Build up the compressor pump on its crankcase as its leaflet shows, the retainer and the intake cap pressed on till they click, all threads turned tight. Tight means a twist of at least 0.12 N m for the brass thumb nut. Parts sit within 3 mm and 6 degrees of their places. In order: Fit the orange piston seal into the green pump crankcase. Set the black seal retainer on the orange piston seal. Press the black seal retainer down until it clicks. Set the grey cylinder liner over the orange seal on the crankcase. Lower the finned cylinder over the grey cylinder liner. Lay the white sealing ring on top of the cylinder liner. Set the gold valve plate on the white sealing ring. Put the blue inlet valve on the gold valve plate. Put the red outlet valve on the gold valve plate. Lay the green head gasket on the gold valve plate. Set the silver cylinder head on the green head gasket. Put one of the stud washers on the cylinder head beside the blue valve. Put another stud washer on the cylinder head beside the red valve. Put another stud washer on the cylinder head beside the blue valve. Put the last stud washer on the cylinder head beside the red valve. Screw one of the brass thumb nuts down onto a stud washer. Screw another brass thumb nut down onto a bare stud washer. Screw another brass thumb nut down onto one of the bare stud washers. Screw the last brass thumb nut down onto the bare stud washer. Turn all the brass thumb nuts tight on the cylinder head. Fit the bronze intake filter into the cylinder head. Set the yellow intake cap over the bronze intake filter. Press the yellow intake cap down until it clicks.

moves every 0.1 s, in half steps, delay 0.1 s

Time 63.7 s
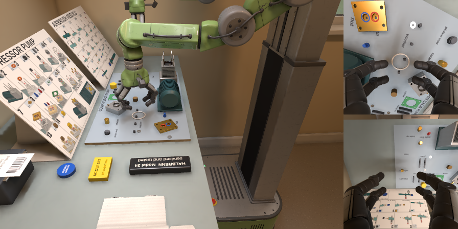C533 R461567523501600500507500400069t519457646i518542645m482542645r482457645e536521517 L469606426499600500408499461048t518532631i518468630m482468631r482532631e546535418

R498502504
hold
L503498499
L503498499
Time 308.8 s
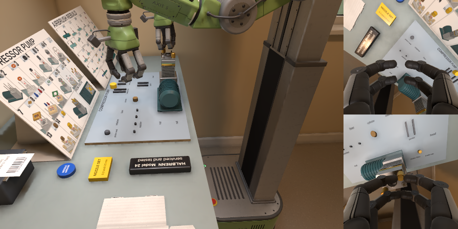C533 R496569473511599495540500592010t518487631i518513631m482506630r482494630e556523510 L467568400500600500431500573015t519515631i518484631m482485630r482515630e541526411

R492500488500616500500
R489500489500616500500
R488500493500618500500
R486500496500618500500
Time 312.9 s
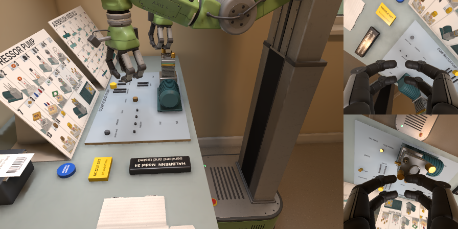C533 R488569472490599493560500420014t519485631i518515631m482515631r482486630e560527512 L467568400500600500431500573015t519515631i518484631m482485630r482515630e541526411

R515500489500386500500
R518500494500384500500
R517498496500384500500
R517498501500386500500e493488497
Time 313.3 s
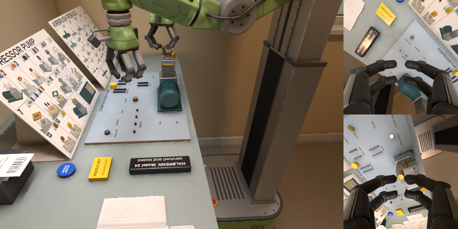C533 R491569471499599488600500490014t519485631i518515631m482515631r482486630e560523512 L467568400500600500431500573015t519515631i518484631m482485630r482515630e541526411

R518498503500386500500e491492496 Le498502499
R517500507500384500500
R516500509500384500500e489490495
R514500512500384500500e489498495
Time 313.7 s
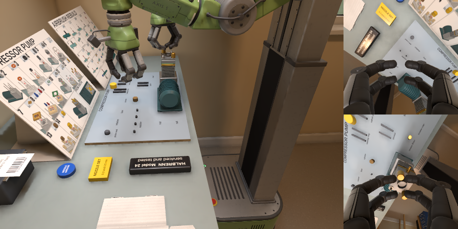C533 R495569472508599491575500567014t519485631i518515631m482515631r482486630e558520511 L467568400500600500431500573015t519515631i518484631m482485630r482515630e541526411

R512498514500384500500e490498494
R509498515500384500500e492494494
R506500518500384500500
R501500518500384500500e495496496
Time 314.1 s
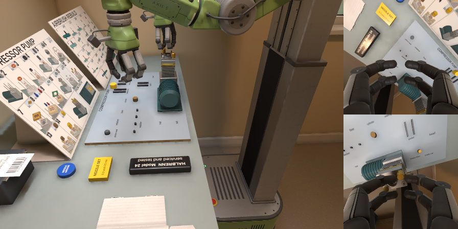C533 R496569475512599500501500600014t519485631i518515631m482515631r482486630e557519510 L467568400500600500431500573015t519515631i518484631m482485630r482515630e541526411

R498500516500384500500e497498497
R494502515500384500500e499498497
R493504512500392500500
R496504509500430500500
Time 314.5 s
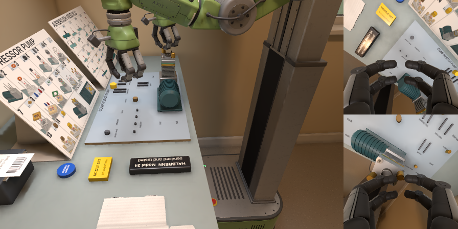C533 R495570478508599509428500569014t519485631i518515631m482515631r482486630e557518510 L467568400500600500431500573015t519515631i518484631m482485630r482515630e541526411

hold
R502500501500496500500
hold
Rt500503500i500497500m500497500r500502501
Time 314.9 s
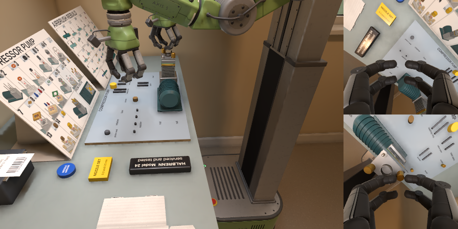C533 R494570479507599510420500560014t519485631i518515631m482515631r482486630e557518510 L467568400500600500431500573015t519515631i518484631m482485630r482515630e541526411

R502498501500502500500t500505500i500495500m500495500r500504501
R502498501500504500500t500505500i500495500m500495500r500505500
R502498501500508500500t500499500i500500499m500495500r500505500
R504500502500510500500i500500499m500495500r500505500
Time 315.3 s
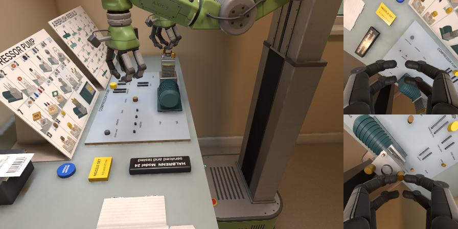C533 R494570479508599509422500562010t519487632i518513631m482510631r482490631e557517510 L468568400500600500431500573015t519515631i518484631m482485630r482515630e541526411

R504500500500516500500m500495500r500505500
R505500498500524500500t500502499i500498499m500499499r500501499
R506500496500542500500t500505498i500494498m500496497r500504497
R507500494500560500500t500506498i500492497m500495496r500505496
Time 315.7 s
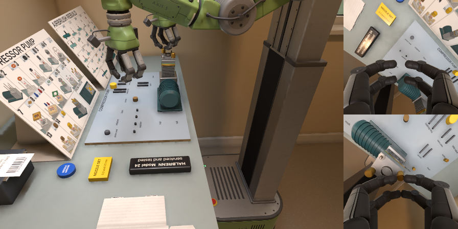C533 R495570478509599508435500576010t519487631i518513630m482507630r482493630e556518510 L467568400500600500431500573015t519515631i518484631m482485630r482515630e541526411

R508500490500586500500t500505498m500494497 Le500492500
R507500488500604500500t500506497i500491496m500494497r500506497
R504500484500614500500i500490495m500493496r500507496e499520502
R502500484500616500500t500507496e503510503
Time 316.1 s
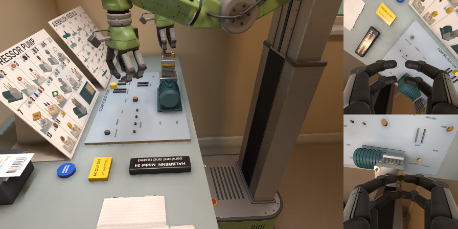C533 R496570475512599500499500600010t519487631i518513631m482506630r482494630e556523510 L467568400500600500431500573015t519515631i518484631m482485630r482515630e541525411

R498502484500618500500e503514503
R495502485500616500500
R492500488500616500500
R489500491500616500500
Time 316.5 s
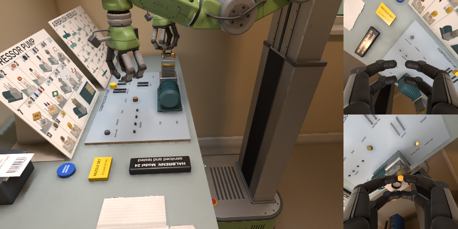C533 R495570472508599491574500568010t519487631i518513631m482506630r482494630e557528510 L467568400500600500431500573015t519515631i518484631m482485630r482515630e541526411

R488502493500618500500
R486502496500618500500
R485502500500616500500
R486502503500616500500
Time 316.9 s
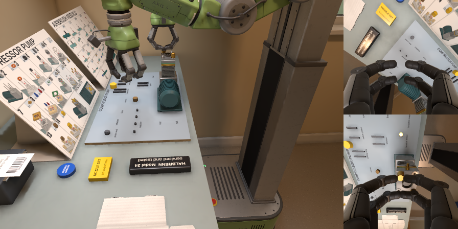C533 R491570471499599488600500490010t519487631i518513631m482506630r482494630e557535510 L467568400500600500431500573015t519515631i518484631m482485630r482515630e541526411

R486502507500618500500
R487502510500618500500
R490502513500616500500
R492500514499616502500e501506498
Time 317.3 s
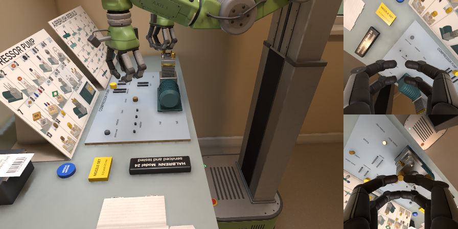C533 R488570472490599493559500419010t519487631i518513631m482506630r482494630e556540510 L467568400500600500431500573015t519515631i518484631m482485630r482515630e541526411

R496502516499616502500e501494498
R499502517500618500500e503484499 Le500500500
R501502518500618500500
R506502518500618500500
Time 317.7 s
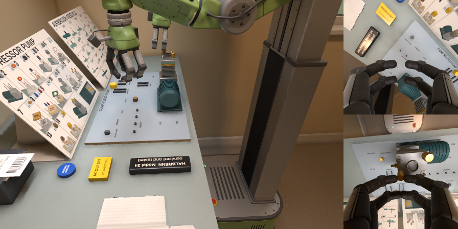C533 R487570476488599502479500402010t519487631i518513631m482506630r482494629e556538510 L467568400500600500431500573015t519515631i518484631m482485630r482515630e541526411

R509502515500616500500
R512502514500616500500
R515502511500618500500
R516502509502618501500
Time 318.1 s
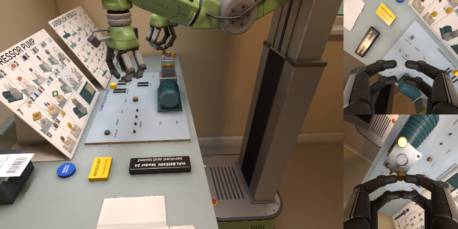C533 R489570479494599510413500451010t519487631i518513631m482506630r482494629e555536509 L467568400500600500431500573015t519515631i518484631m482485630r482515630e541526411

R517502505502616501500
R518502503500610500500
R513502501500570500500
R506502502500528500500
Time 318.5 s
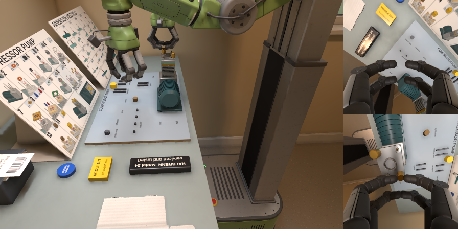C533 R493570479502599512402500520010t519487631i518513631m482506630r482494629e555530509 L467568400500600500431500573015t519515631i518484631m482485630r482515630e541526411

hold
hold
R501500503t500505498i500492496m500495497r500505497
R501498503t500502499i500497499m500498499r500502499
R501496503500494500500t500499500i500501500m500501500r500499500
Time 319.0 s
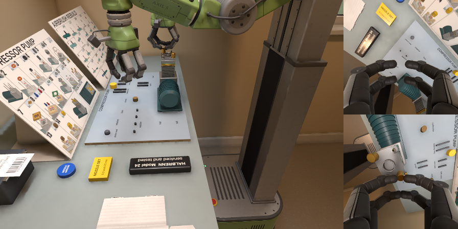C533 R493570479502599512402500522010t519487631i518513631m482506630r482494630e555530509 L467568400500600500431500573015t519515631i518484631m482485630r482515630e541526411

R499494502500484500500t500498500
R495496502500448500500t500497500i500503500m500502500r500498500
R491498501500410500500t500497500i500504500m500504500r500496500
R488498497500390500500t500499500i500502500m500507500r500494500
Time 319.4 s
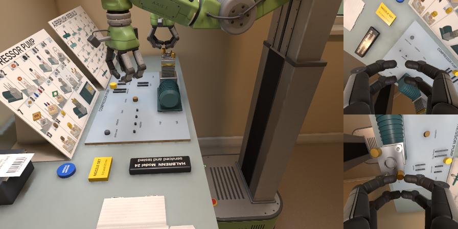C533 R491569480498599512401500487015t519484631i518515631m482508630r482491630e556530509 L467568400500600500431500573015t519515631i518484631m482485630r482515630e541526411

R487498495500386500500t500501500i500499500r500494501
R487498490500384500500i500499500
R489500489500384500500m500502501
R492500488500386500500
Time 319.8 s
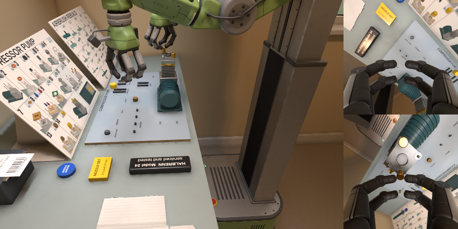C533 R488569478490599507443500418014t519485631i518515631m482514630r482486631e558530510 L467568400500600500431500573015t519515631i518484631m482485630r482515630e541526411

R497498486499386502500
R500498485499386502500
R504500484500386500500
R506500485500386500500
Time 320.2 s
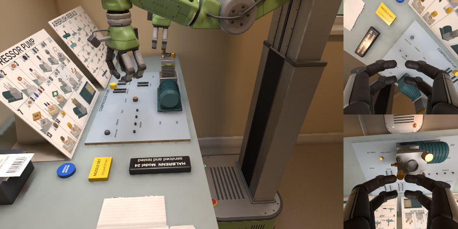C533 R487569474488599497522500402014t519485631i518515631m482514631r482486631e560529512 L467568400500600500431500573015t519515631i518484631m482485630r482515630e541526411

R510500487500384500500
R512498488500384500500
R515498491500386500500
R518498494499384502500
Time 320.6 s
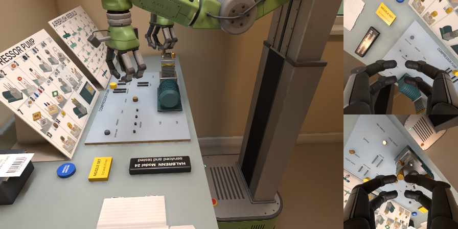C533 R489569471494599490587500450014t519485631i518515631m482514631r482486631e560525512 L467568400500600500431500573015t519515631i518484631m482485630r482515630e541526411

R519500497500384500500
R517500501500384500500
R518498503500384500500e491490496
R517498507500384500500
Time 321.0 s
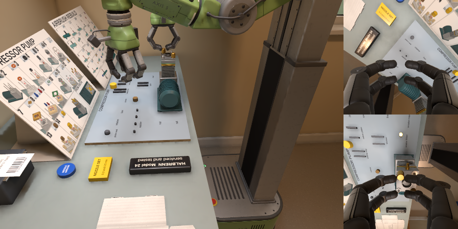C533 R493569471504599488595500531014t519485631i518515631m482514631r482486631e559522511 L467568400500600500431500573015t519515631i518484631m482485630r482515630e541526411

R516498509500384500500e489496495 Le500496500
R514500512500384500500e489498495
R512500514500384500500e492498494 Le500498500
R508500516500384500500e492492494 Le498502499
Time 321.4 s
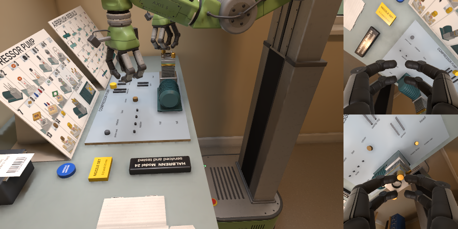C533 R496569473511599495541500591014t519485631i518515631m482514631r482486631e557521510 L467568400500600500431500573015t519515631i518484631m482485630r482515630e541525411

R504498517500384500500e493494495
R499500517500384500500e495496496 Le498502499
R498500516500384500500
R496504516500384500500e501496498
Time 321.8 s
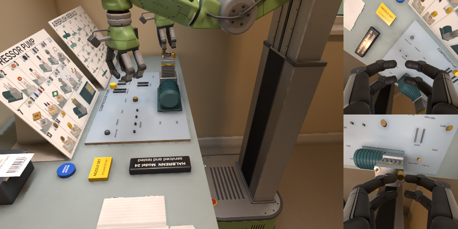C533 R496569477511599505460500592014t519485631i518515631m482514631r482486631e556519510 L467568400500600500431500573015t519515631i518484631m482485630r482515630e541526411

R495504513500392500500e500506500 Le500494500
R496502509500430500500
R498500504
R502500501500496500500
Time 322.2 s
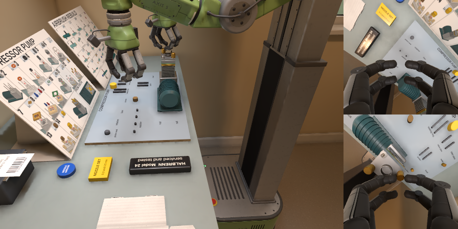C533 R494570479507599510420500560014t519485631i518515631m482514631r482486631e557519510 L467568400500600500432500573015t519515631i518484631m482485630r482515630e541525411

hold
Rt500503500i500497500m500497500r500503500
R502500501500502500500t500506500i500495500m500495500r500505500
R502500501500504500500t500503500i500495500m500495500r500505500
R502500501500508500500t500500499i500500499m500495500r500505500
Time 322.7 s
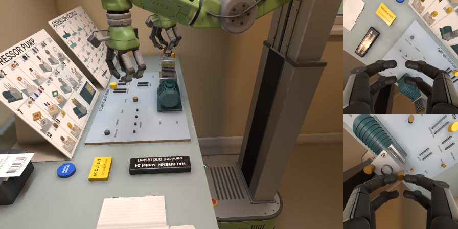C533 R495570479507599510421500561011t519487632i518514632m482511631r482489631e557519510 L467568400500600500431500573015t519515631i518484631m482485630r482515630e541525411

R502500501500510500500m500495500r500505500
R503500499500516500500m500495500r500505500
R503500499500524500500t500502499i500496499m500498499r500502499
R506500496500540500500t500504498i500493497m500496496r500504496e498498499 Le500502500
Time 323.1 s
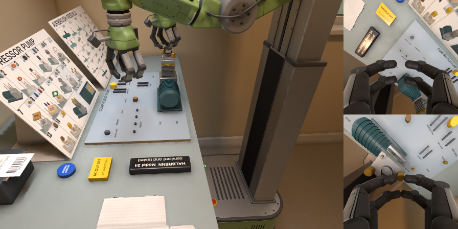C533 R495570478509599509428500570011t519486631i518513630m482507631r482493631e556520510 L467568400500600500431500573015t519515631i518484631m482485630r482515630e541525411

R509500495500560500500r500503496
R508500490500586500500t500505498i500493497m500496497r500504497
R507500488500606500500t500506498i500492497m500495498r500505498
R506500485500614500500t500506497i500491496m500495497r500505497e501516503 Le498502499
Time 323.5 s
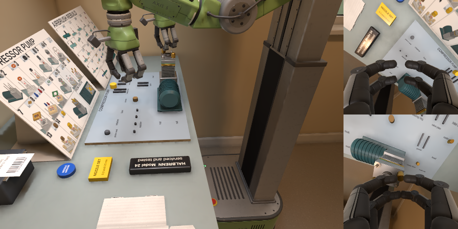C533 R496570476512599503478500598010t519487631i518513631m482506629r482494629e556522510 L467568400500600500431500573015t519515631i518484631m482485630r482515630e541525411

R502502484500616500500t500506497i500490495m500494497r500506497e505508504
R498502484500616500500e503512503
R495502485500618500500e503528503 Le500494500
R492502488500618500500
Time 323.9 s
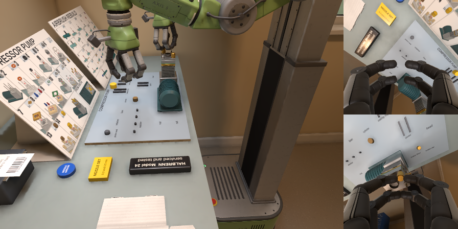C533 R495570473510599493558500582010t519487631i518513631m482506629r482494629e557525510 L467568400500600500431500573015t519515631i518484631m482485630r482515630e541526411

R489502489500616500500
R488502493500616500500
R486502496500616500500
R486502498500616500500
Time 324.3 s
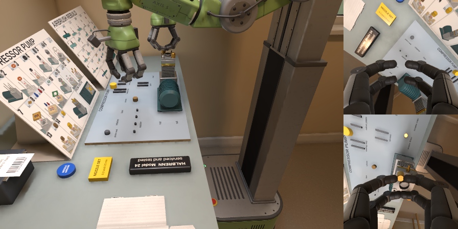C533 R492570471501599488599500512010t519487631i518513631m482506629r482494629e557533510 L467568400500600500431500573015t519515631i518484631m482485630r482515630e541525411

R484502502500618500500
R485502505499616502500
R487502510499618502500
R488502512500616500500
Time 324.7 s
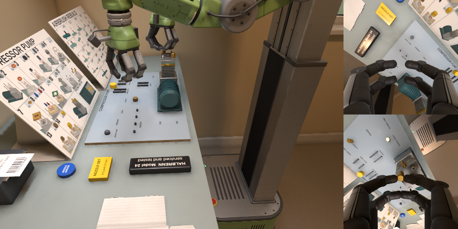C533 R489570472492599491575500433010t519487631i518513631m482506629r482494629e557539510 L468568400500600500431500573015t519515631i518484631m482485630r482515630e541525411

R490502513500616500500e499506497
R494502515500616500500e501500498
R497502518499618502500e499494497
R501502518500618500500
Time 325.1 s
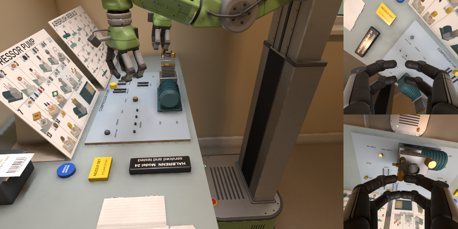C533 R487570475488599500500500400010t519487631i518513631m482506629r482494629e556539510 L468568400500600500431500573015t519515631i518484631m482485630r482515630e541525411

R504502517500618500500
R508502516500616500500
R511502515502616501500
R512502512502616501500
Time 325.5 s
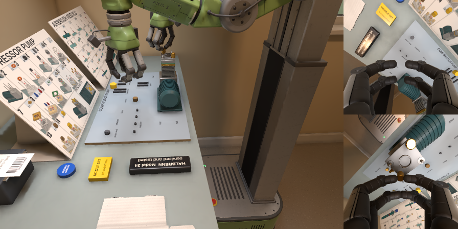C533 R489570478492599509425500433010t519487631i518513631m482506629r482494629e555538509 L467568400500600500431500573015t519515631i518484631m482485630r482515630e541525411

R515502511502616501500
R518502508500618500500
R517502505500610500500
R512502503500570500500
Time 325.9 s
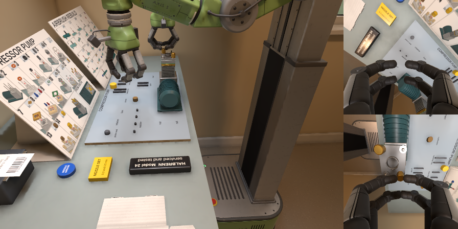C533 R492570479501599512400500509010t519487631i518513631m482506629r482494629e555531509 L467568400500600500431500573015t519515631i518484631m482485630r482515630e541525411

R506502502502528501500
hold
R503502503
Rt500505497i500492496m500495497r500505497
R503500503t500502499i500497499m500498499r500502499
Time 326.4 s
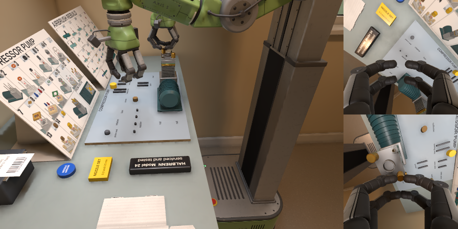C533 R492570479502599512402500522010t519487631i518513631m482506629r482494629e555530509 L467568400500600500431500573015t519515631i518484631m482485630r482515630e541525411

R503498503500498500500t500499500i500501500m500501500r500499500
R503496503500494500500t500498500
R501496503500486500500t500497500i500503500m500502500r500498500
R495496502500450500500i500503500m500507500r500494500
